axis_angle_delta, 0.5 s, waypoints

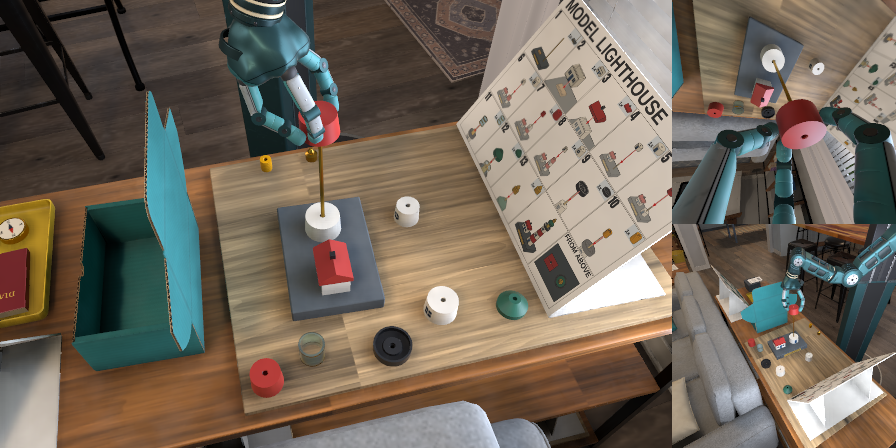R 150 -524 277, 43 -8 -90, 86 34 38, 39, tips 0 -16 154, 47 27 154, -11 7 152. Base. Camera 343 -1026 792, -18 57 -80, 96 29 -1

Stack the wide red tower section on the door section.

position: 0.0 0.0 -12.8; gripper: 2.5; thumb: 0.0 0.1 -0.1; index: -0.5 -0.3 0.0; middle: 0.1 0.0 0.0
base: 0.0 0.0 0.0
